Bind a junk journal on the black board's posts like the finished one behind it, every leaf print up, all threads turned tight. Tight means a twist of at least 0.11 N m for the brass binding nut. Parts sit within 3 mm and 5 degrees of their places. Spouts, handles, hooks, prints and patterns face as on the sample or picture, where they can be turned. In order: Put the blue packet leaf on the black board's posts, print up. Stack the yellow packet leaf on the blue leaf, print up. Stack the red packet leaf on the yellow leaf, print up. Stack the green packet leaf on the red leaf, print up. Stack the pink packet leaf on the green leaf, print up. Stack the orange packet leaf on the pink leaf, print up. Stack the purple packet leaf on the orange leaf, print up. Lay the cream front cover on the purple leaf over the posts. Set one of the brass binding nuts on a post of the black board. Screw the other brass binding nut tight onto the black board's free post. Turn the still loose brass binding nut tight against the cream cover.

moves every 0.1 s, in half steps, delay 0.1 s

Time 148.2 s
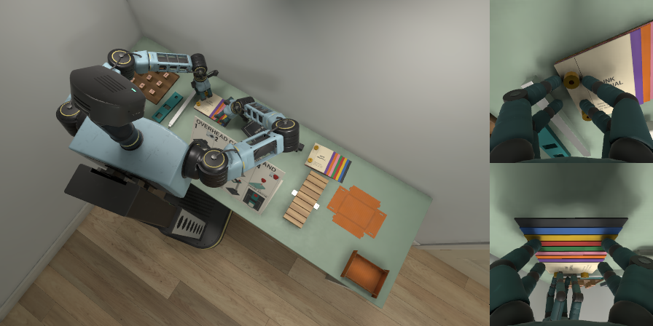C573 R468805413451582531446500416076t519454631i519546631m481546631r481454631e529717343 L442803435494600494571500430026t519521631i519479631m481480631r481520631e380717414

L519500490500350500500m500499500
L521500494500350500500
L521500500500350500500
L521500503500350500500e503498500
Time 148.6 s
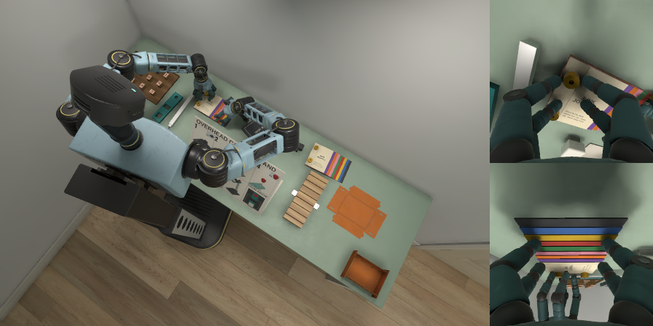C573 R468805413451582531446500416076t519454631i519546631m481546631r481454631e529717343 L446803434501600492600500507026t519521631i519479631m481479631r481521631e379719414

L518500507500348500500
Rt501502500 L516500512500348500500
L512500516500350500500
L510500519500350500500
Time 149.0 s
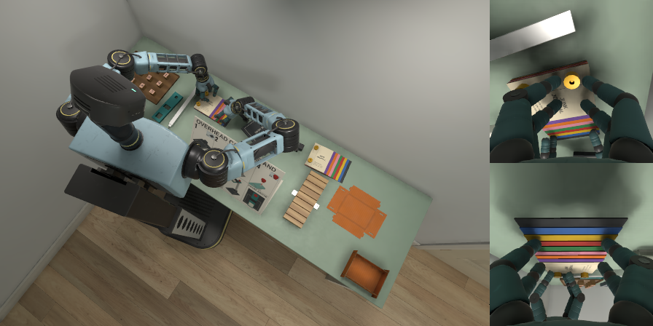C573 R468805413451582531446500416076t519454631i519546631m481546631r481454631e529717343 L449803436506600495560500580026t519521631i519479631m481479631r481521631e379718414

L507500519500350500500
L503500521500348500500
L497500521500350500500
L492500522501350498500
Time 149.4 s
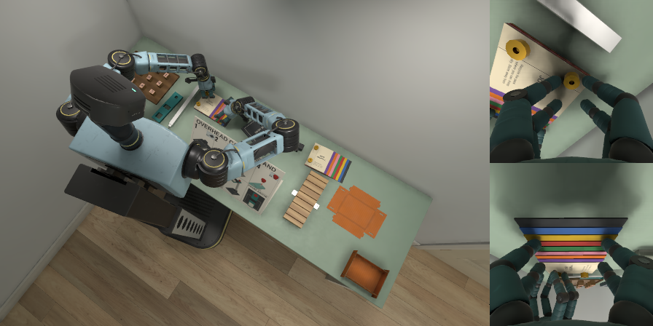C573 R468805413451582531446500416076t519454631i519546631m481546631r481454631e529717342 L449804439508600502478500598026t519521631i519479631m481479631r481521631e380718414

L487500518501350498500
L484500515500348500500
L481500513500348500500
Rt501502501 L479500508500348500500
